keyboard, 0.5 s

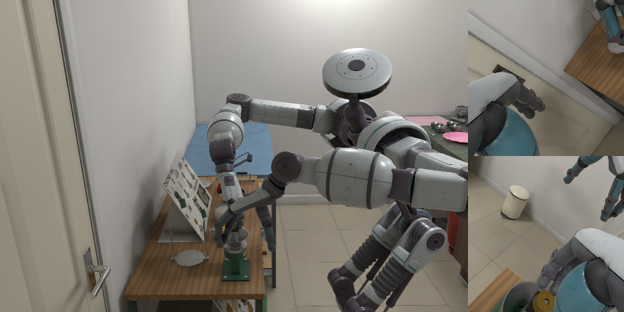R -20 677 1243, 0 100 1, 13 1 -99, 33, tips 22 31 153, 33 84 155, 9 85 154. L 15 605 977, -7 96 -26, 96 -1 -28, 119, tips 22 13 151, 30 -130 153, 6 -130 155. Base. Camera 1683, -1 33 94, 100 3 0

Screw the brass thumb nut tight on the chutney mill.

R> a1 k1 q45 x1 L> x1
